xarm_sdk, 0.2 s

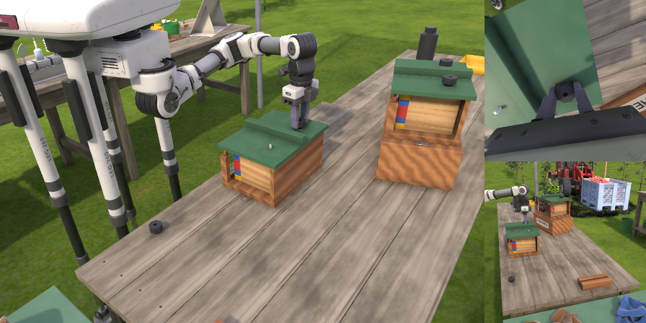R 633 143 169, 0 0 -100, 37 93 0, 33. Base. Camera 905 -844 672, -36 77 -53, 91 40 -5
arm.set_servo_cartesian([633.5, 143.2, 169.3, 179.9, 0.0, 158.3])
arm.set_gripper_position(252)
base.move(0.0, 0.0, 0.0)

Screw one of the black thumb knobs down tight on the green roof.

arm.set_servo_cartesian([633.7, 144.0, 169.4, 179.9, 0.0, 158.6])
arm.set_gripper_position(367)
base.move(-0.1, 0.1, 0.0)
